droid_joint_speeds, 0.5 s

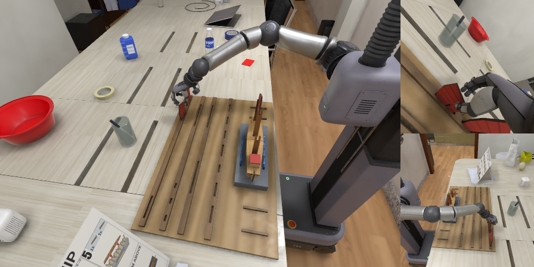R joints 106 15 51 60 -87 -42 51, 685 -68 100, 0 0 -100, 100 0 0, 22, tips 13 22 105, 20 57 106, 5 56 106, -8 34 55. Torso joints 691. Base. Camera 418 669 711, 17 -67 -73, -98 -19 -5

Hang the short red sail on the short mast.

[-0.04, 0.01, 0.03, -0.01, -0.05, 0.00, 0.01, 0.96, 0.000, 0.013, 0.000, 0.000, -0.018, 0.000, 0.000, -0.018, 0.000, 0.000, 0.000, 0.000, 0.000, 0.000, 0.000, 0.000]
